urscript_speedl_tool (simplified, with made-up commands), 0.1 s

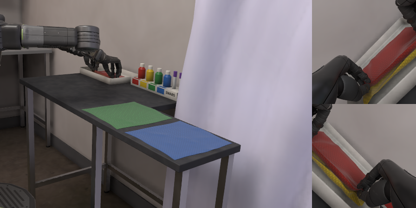R -190 411 1874, 28 93 24, 56 -36 75, 0, tips 15 36 124, 22 49 125, 4 50 125, -13 47 122, -27 49 109. L -313 411 2015, 28 93 24, -82 36 -44, 0, tips 15 -41 123, 22 -53 126, 4 -55 124, -13 -48 122, -28 -49 109. Base. Camera 445, 2 28 96, 100 -7 0

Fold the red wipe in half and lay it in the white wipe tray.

right: speedl(in_tool([0.003, -0.008, 0.007, 0.00, 0.00, 0.00]), a=5)
right: rq_move(255)
right: set_thumb([0.000, 0.000, 0.000])
right: set_index([0.000, 0.000, 0.000])
right: set_middle([0.000, 0.000, 0.000])
right: set_ring([0.000, 0.000, 0.000])
right: set_little([0.000, 0.000, 0.000])
left: speedl(in_tool([0.000, 0.000, 0.000, 0.00, 0.00, 0.00]), a=5)
left: rq_move(255)
left: set_thumb([0.000, 0.000, 0.000])
left: set_index([0.000, 0.000, 0.000])
left: set_middle([0.000, 0.000, 0.000])
left: set_ring([0.000, 0.000, 0.000])
left: set_little([0.000, 0.000, 0.000])
set_base([0.000, 0.000, 0.00])
